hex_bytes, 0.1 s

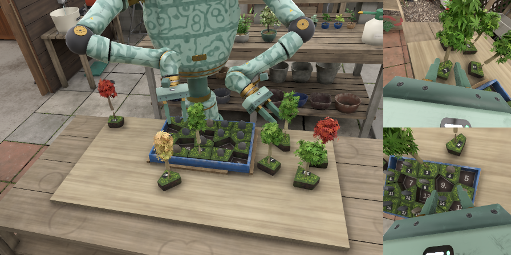R -110 645 876, 8 87 -49, -99 0 -15, 46. L 244 671 873, 62 48 -63, -70 -3 -71, 35. Base. Camera 794, -5 62 79, 100 9 0

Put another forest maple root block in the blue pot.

8008008008008008009578127FC8618008107FFAE7800800800
